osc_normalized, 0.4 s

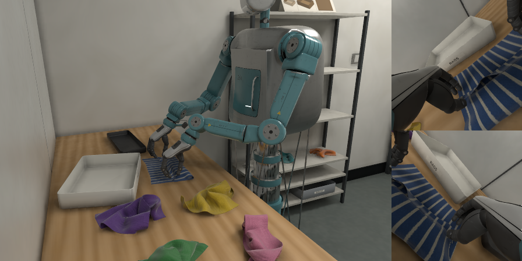R 468 -178 31, 0 0 -100, 100 1 0, 23, tips 15 28 124, 21 66 125, 4 66 125. L 471 40 30, 0 0 -100, -100 0 0, 22, tips 15 -28 124, 21 -66 126, 4 -65 125. Base. Camera 800 1097 532, -36 -89 -29, -92 38 -2

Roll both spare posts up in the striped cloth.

[0.014, -0.008, 0.115, 0.000, 0.000, 0.000, 0.42, -0.001, -0.014, 0.000, 0.000, 0.016, 0.000, 0.000, 0.016, 0.000, 0.015, 0.014, 0.111, 0.000, 0.000, 0.000, 0.46, 0.000, 0.006, -0.004, 0.000, -0.006, -0.001, 0.000, -0.007, -0.002, 0.000, 0.000, 0.000]
